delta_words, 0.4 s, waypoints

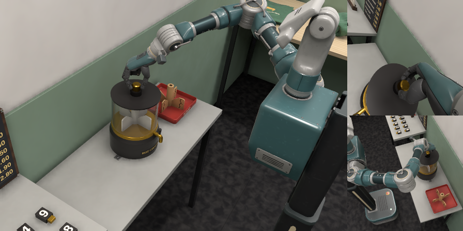R -58 761 1077, 1 100 -1, -100 1 5, 26, tips 15 27 125, 24 67 126, 6 68 126, -10 40 66, -21 39 59. Base. Camera 1054, 6 64 77, 99 -10 0

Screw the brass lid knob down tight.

R right 0 cw 12 close 17t501513496i499494499m500492497r500500498l500500498 B500500500
